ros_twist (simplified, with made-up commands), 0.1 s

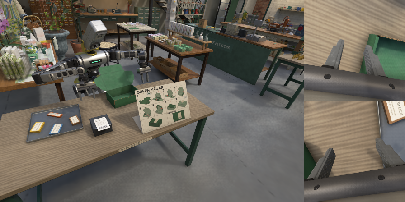R 445 -265 130, 24 -6 -97, -29 -96 -1, 80. L 543 219 161, 31 -5 -95, -15 -99 0, 40. Base. Camera 1441 -654 806, -56 61 -56, 70 71 7

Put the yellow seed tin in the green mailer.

right_twist: {linear: {x: -0.043, y: -0.270, z: -0.012}, angular: {x: 0.07, y: 0.14, z: -0.22}}
right_gripper: {position: 0.080}
left_twist: {linear: {x: 0.000, y: 0.000, z: 0.000}, angular: {x: 0.00, y: 0.00, z: 0.00}}
left_gripper: {position: 0.040}
cmd_vel: {linear: {x: 0.000, y: 0.000}, angular: {z: 0.00}}
